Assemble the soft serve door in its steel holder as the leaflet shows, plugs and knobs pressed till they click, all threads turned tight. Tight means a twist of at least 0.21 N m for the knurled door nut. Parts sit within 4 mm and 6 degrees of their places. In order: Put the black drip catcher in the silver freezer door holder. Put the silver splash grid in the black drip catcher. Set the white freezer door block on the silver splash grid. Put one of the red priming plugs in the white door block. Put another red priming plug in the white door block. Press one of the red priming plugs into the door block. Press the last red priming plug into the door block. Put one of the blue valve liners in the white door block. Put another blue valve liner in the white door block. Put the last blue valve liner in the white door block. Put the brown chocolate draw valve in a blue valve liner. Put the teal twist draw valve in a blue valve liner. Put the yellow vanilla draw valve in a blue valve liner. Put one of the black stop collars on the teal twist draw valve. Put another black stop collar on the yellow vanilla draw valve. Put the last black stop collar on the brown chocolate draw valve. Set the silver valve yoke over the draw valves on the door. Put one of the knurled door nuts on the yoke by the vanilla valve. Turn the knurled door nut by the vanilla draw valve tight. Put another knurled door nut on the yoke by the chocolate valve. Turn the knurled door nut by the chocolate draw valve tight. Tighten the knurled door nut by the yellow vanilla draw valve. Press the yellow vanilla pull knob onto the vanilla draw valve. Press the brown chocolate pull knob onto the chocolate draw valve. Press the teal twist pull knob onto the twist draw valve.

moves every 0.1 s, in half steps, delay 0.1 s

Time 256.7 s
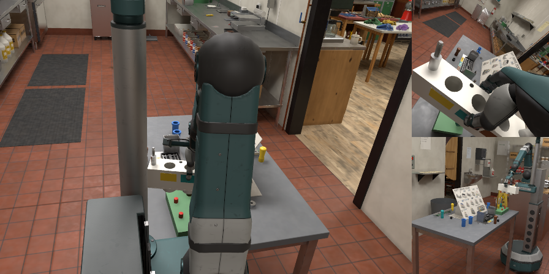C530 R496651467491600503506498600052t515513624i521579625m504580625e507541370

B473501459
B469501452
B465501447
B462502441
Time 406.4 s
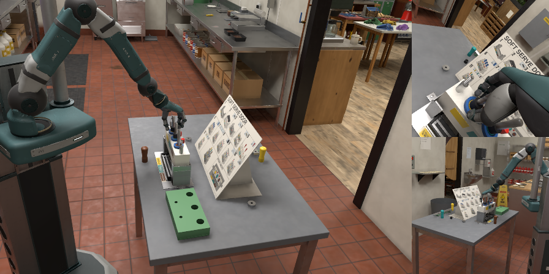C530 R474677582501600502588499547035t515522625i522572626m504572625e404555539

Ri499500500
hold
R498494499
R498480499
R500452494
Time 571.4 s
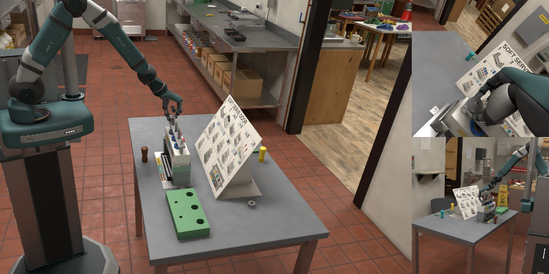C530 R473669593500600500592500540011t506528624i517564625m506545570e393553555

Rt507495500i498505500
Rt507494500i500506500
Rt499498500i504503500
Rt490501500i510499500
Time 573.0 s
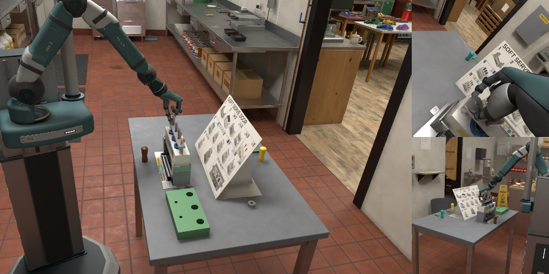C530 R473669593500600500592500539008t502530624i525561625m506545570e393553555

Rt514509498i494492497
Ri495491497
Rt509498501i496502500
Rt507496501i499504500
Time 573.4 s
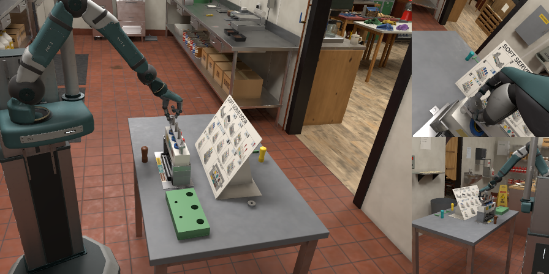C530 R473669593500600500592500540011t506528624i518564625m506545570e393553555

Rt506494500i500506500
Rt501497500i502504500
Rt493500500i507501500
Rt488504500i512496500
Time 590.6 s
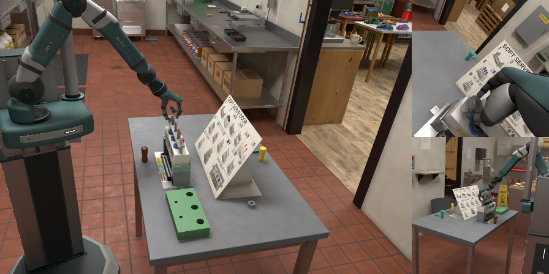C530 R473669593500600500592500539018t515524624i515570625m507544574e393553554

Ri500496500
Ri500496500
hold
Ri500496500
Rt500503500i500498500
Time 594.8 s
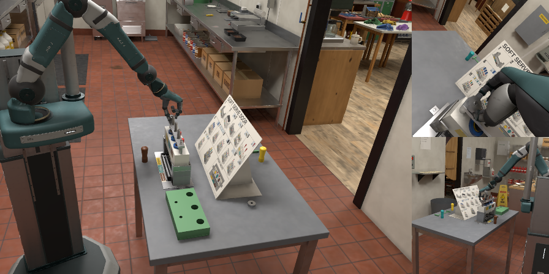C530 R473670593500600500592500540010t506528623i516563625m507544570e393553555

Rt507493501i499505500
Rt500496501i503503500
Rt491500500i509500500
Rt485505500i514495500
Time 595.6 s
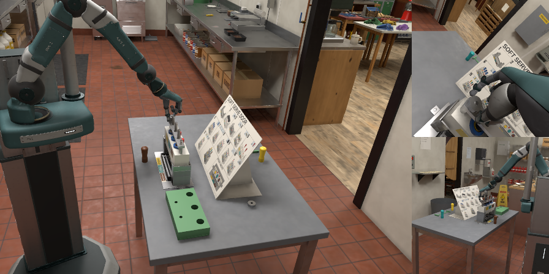C530 R473669593500600500592500539009t497529625i532560625m507544570e393553555

Rt510511499i493488496
Rt510506500i494491497
Rt510505500i494491497
Rt510505499i493491496
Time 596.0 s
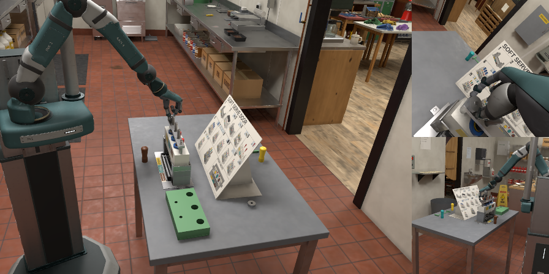C530 R473669593500600500592500539004t501533624i529559625m507544570e393553554

Rt512505499i493491496
Rt513505498i493492496
Rt515506498i493491496
Rt515507498i493491496
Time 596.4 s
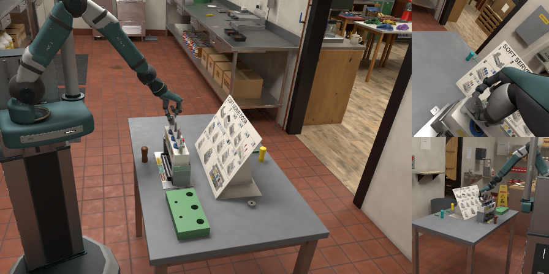C530 R473670593500600500592500540007t502531623i524562625m507544570e393553555

Rt516508498
Ri498490497
Rt508506499i499492498
Rt507498500i499500499
Rt507493501i499505500
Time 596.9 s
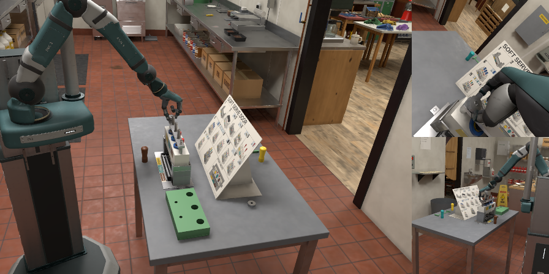C530 R473670593500600500592500540012t508527623i516563625m507544570e393553555

hold
hold
hold
hold
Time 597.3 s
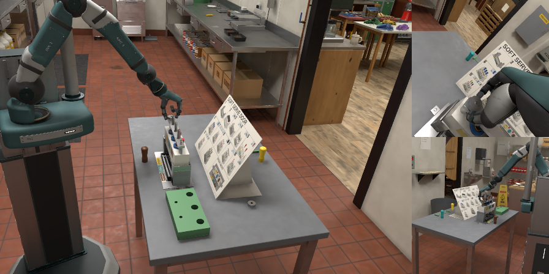C530 R472669593500600500592500539021t514521624i515568625m507544570e393553555

hold
Rt501501500i500502500m500500502
Rt501502500i500503500m499499504
hold
Rt500505500i500496500m500500503
Rt500505500i500496500
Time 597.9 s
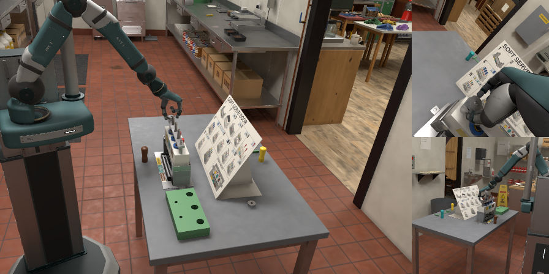C530 R473669593500600500592500539020t515522624i515571625m506543573e393553554

Rt500505500i500496500
Rt500499500i500496500
Ri500496500
Rt500502500i499500500
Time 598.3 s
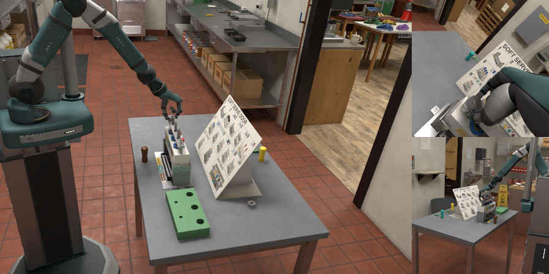C530 R472669593500600500592500539016t515524625i515566625m507543575e393553554

Rt500507499i500498499m500500499
Rt501512498i501494498m500500497
Rt501512497i502491497
Ri501491498m500500497
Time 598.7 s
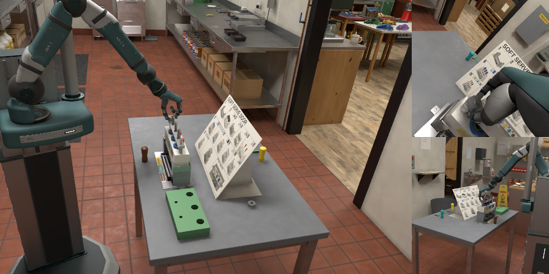C530 R472669593500600500592500539014t515526624i515565625m507543573e393553554

Rt501511497i501491498m500500497
Rm500500497
Rm500500497
Rm500500497
hold
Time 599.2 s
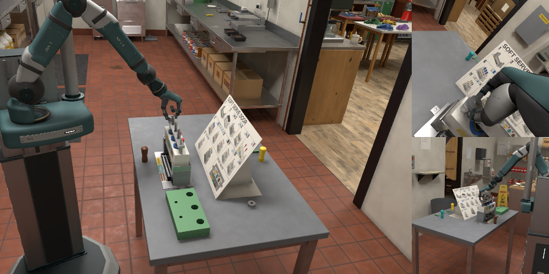C530 R472669593500600500592500539014t515526624i516565625m507544569e393553554

Rm500500497
hold
Rm500500497
hold
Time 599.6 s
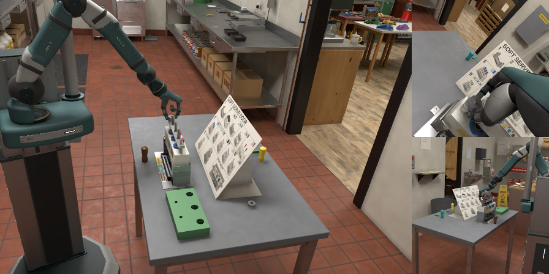C530 R472669593500600500592500539014t515526624i516565625m507544564e393553554

hold
Rm500501499
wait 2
Rt501506498i501494498m500499501
Rt500496500i500504500m500499503
Rt498496500i501505500
Rt493498500i507503500m500500503
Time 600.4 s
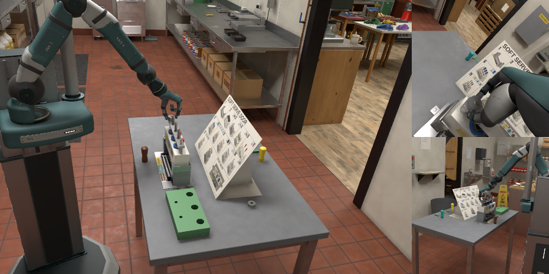C530 R473669593500600500592500539017t515523624i516566625m507544565e393553554

Rt487502500i513498500
Rt485507500i515493500m500500502
Rt489508500i510492500m500500502
Rt497509500i502492499
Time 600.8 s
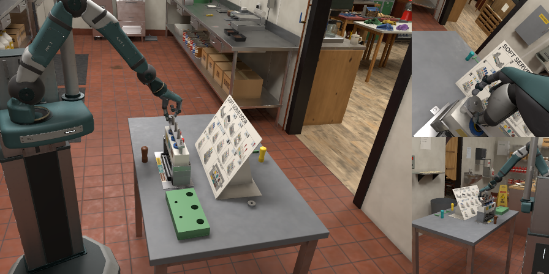C530 R473669593500600500592500539013t500526624i531564625m507544567e393553554

Rt505511500i495490498
Rt509512499i493488497m500500501
Rt510507500i494491498
hold
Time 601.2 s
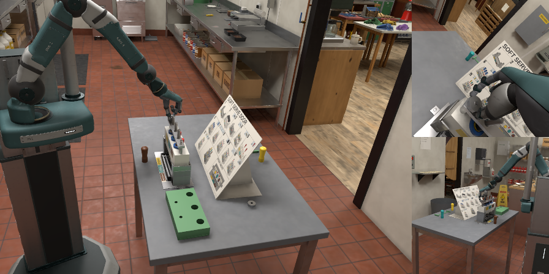C530 R473669593500600500592500539003t501533624i530559625m507543569e393553554

Rt511505499i494492496
Rt512505498i493492496m500500501
Rt513506498i492492496
Rt515506498i492492496
Rt516507498i493491496
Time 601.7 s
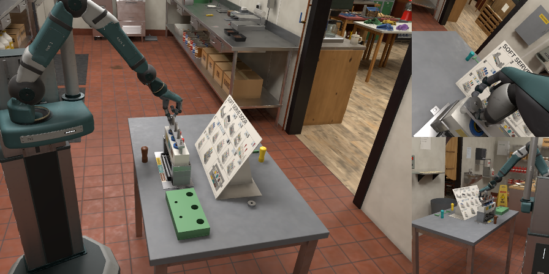C530 R473670593500600500592500539007t502531623i525561625m507543570e393553555

Rt516508498i494490497
Rt514510498i497490497
Rt509497501i497502500
Rt509495501i498505500
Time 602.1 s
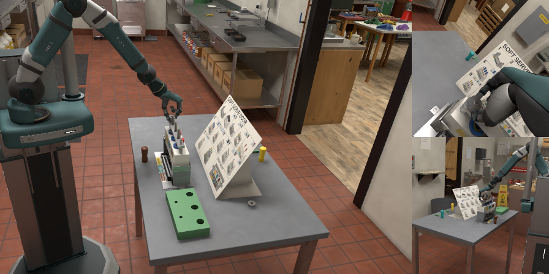C530 R473669593500600500592500540011t508528623i516564625m507543570e393553554

Rt508495500i499505500
Rt499497500i503503500
Rt489500500i510500500
Rt483505500i515495500
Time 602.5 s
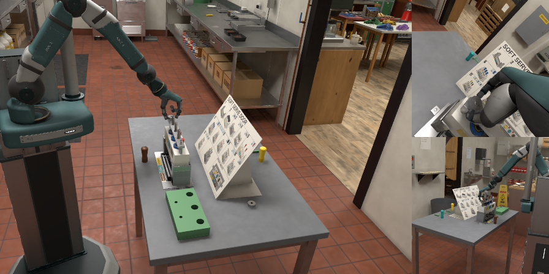C530 R472669593500600500592500539020t516522624i516569625m507544570e393553555

Rt484509500i514492500
Rt492509500i507492500
Rt502511499i499490498
Rt509512499i494488497
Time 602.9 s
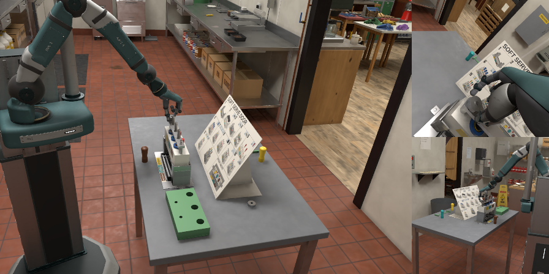C530 R472669593500600500592500539009t497528625i532562625m507544570e393553555

Rt511508500i493490497
Rt510505500
Rt510505499i494492497
Rt511505499i493492497
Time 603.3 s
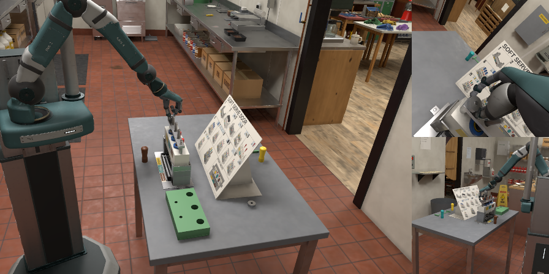C530 R473669593500600500592500539004t501533624i530559625m507544570e393553554

Rt513505498i493492496
Rt514506498i492492496
Rt516507498i493492496
Rt516507499i493491497
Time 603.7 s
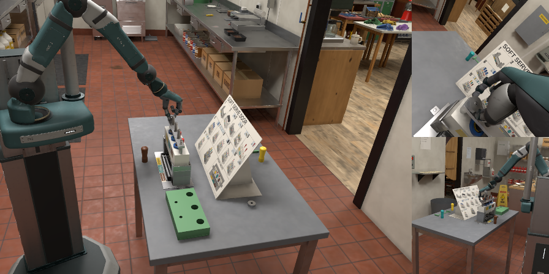C530 R473670593500600500592500540007t502531623i524562625m507544570e393553555

Rt516508499
Rt513507499
Rt513502500i500495499
Rt511496501i499503500
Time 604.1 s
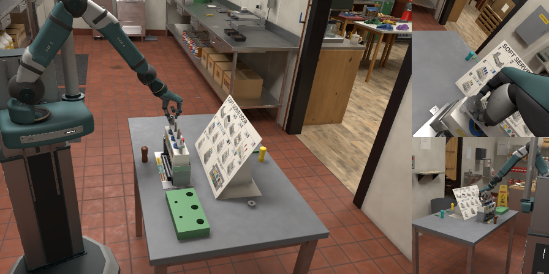C530 R473670593500600500592500540009t506529623i516563625m507544570e393553555

Rt510494501i499506500
Rt507495500
Rt502497500
Rt499499500i500501500
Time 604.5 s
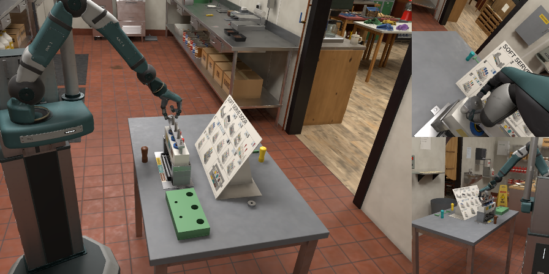C530 R472669593500600500592500540019t517522624i515569625m507544570e393553555

Ri501500500
Rt500501500i500501500
Rt499501500m500500502
Rt499501500i500502500m499499503
Rt499501500i500499500m499500504
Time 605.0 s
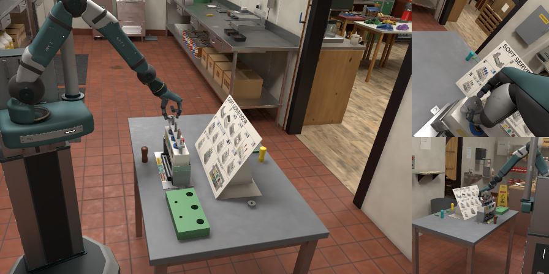C530 R473669593500600500592500539021t516522624i515570625m507543571e393553555

Rt499505500i500495500
Rt500505500
Rt500505500i500495500
Rt500499500i500495500
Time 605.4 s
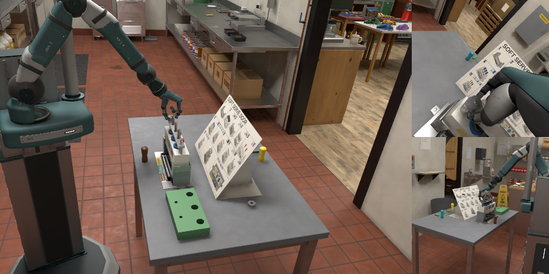C530 R472669593500600500592500539016t515524625i515567626m506543574e393553554

Rt500501500i500499500
Rt501505499i501496499m500500499
Rt501511498i501493498m500500497
Rt501513497i501490497
Rm500500497
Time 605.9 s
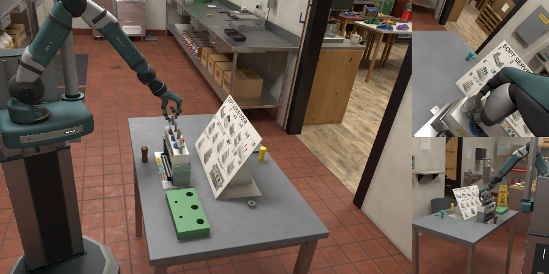C530 R472669593500600500592500539014t515525624i516565625m506543572e393553554

Ri501490497m500500497
Rm500500497
Rm500500497
hold
Rm500500497
hold
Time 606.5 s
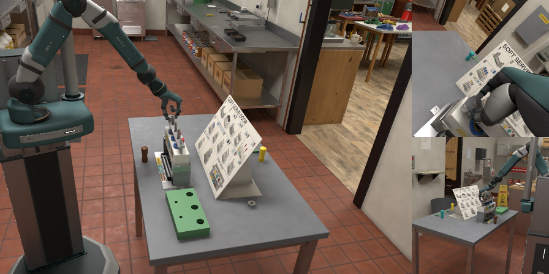C530 R472669593500600500592500539014t515525624i515564625m506544567e393553554

Rm500500497
hold
hold
Rm500501498
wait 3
